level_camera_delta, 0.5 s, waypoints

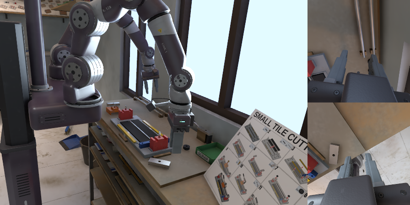R 93 353 654, 0 100 0, 12 0 -99, 28. L 11 338 1284, 17 98 9, 97 -18 17, 46. Base. Camera 497, 2 30 95, 100 -6 0

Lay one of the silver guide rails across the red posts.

R500500500 L492508622495463494500 B500500500
